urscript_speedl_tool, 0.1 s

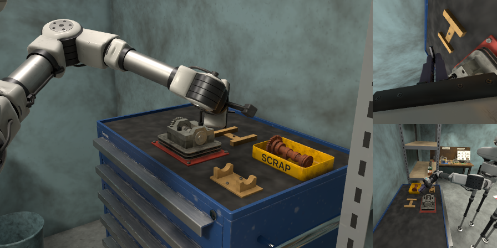R 96 289 948, 25 45 86, -10 89 -44, 5. Base. Camera 1357, 0 32 95, 100 1 0

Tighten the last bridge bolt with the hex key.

speedl(in_tool([-0.017, -0.050, -0.025, -0.11, -0.25, -0.08]), a=5)
rq_move(255)
set_base([0.000, 0.000, 0.00])
